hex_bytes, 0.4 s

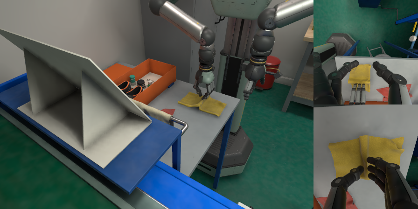R 209 649 908, 0 100 0, 83 0 -56, 7, tips 0 -13 145, 23 11 146, 0 12 147, -23 12 147. L 375 546 757, -1 100 0, -62 -1 -79, 33, tips 0 26 145, 23 -102 129, 0 -25 147, -23 -103 129. Base. Camera 711, -3 61 79, 100 5 0

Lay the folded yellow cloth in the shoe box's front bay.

7FB7F98347EC7FA7EAE428007DF80180082380080082180080082A7FC800800800800800800BC2800800800800800800800800800800800800800800800
